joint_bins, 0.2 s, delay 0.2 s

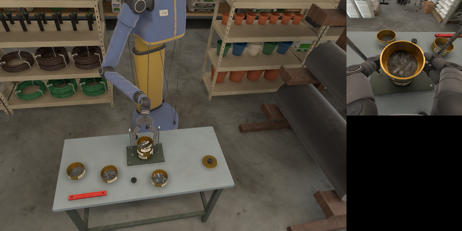R joints -4 31 -3 106 17 -58 122, 764 -585 129, 69 -44 -58, -53 -85 1, 98, tips 0 -65 177, 15 55 178, -15 55 178. Torso joints 931. Base. Camera 1546 -1018 1345, -53 44 -73, 58 81 8

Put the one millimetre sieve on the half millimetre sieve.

128 129 126 127 128 129 130 139 128 128 128 128 128 128 128 128 128 129 128 128 128
